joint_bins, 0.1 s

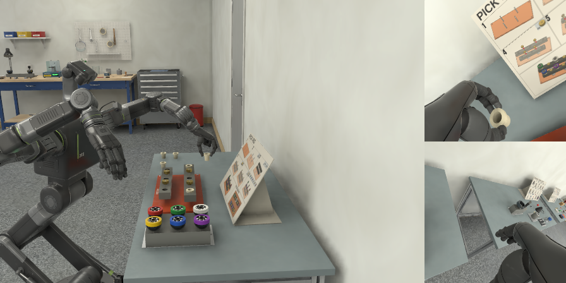R joints 135 71 -98 101 -103 95 -127, 474 -431 321, 0 0 -100, 88 -47 0, 96, tips 15 -12 123, 21 106 124, 4 106 125, -13 107 122, -28 104 102. L joints 120 62 -114 108 64 -72 75, 533 348 146, 0 1 -100, -91 -42 -1, 26, tips 15 -26 124, 24 -67 125, 6 -67 125, -10 -42 56, -22 -42 51. Torso joints 230. Base. Camera 1073 -1406 706, -27 93 -26, 96 28 -1

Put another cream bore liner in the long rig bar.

128 128 128 128 128 128 128 255 128 128 128 128 128 128 128 128 128 128 128 128 128 128 128 126 120 132 135 128 122 140 29 128 128 128 128 128 128 128 128 128 128 128 128 128 128 128 128 128 128 128
